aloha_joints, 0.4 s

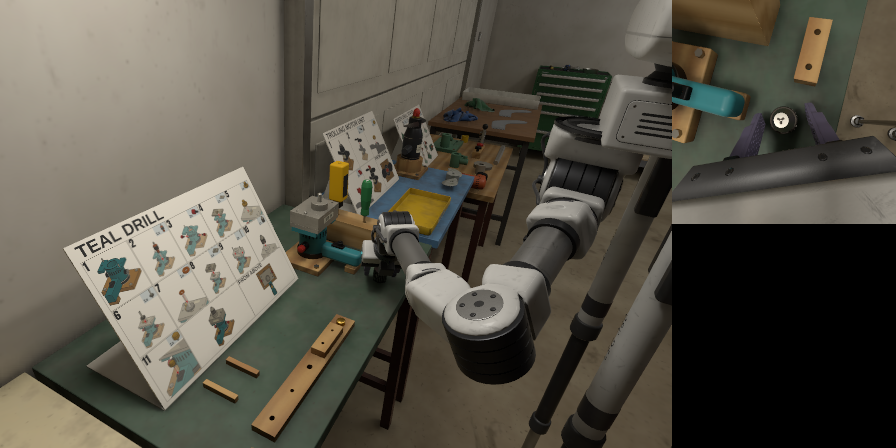R joints -85 79 112 138 111 51 6, 586 -40 25, 26 -47 -84, -88 -48 -1, 57. Torso joints 669. Base. Camera 302 756 593, 41 -78 -47, -87 -49 5
[-1.477, 1.373, 1.963, 2.403, 1.942, 0.897, 0.108, 0.52, 0.669, 0.000, 0.000, 0.000]

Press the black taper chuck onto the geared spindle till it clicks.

[-1.478, 1.374, 1.964, 2.403, 1.941, 0.896, 0.110, 0.00, 0.669, 0.000, 0.000, -0.001]
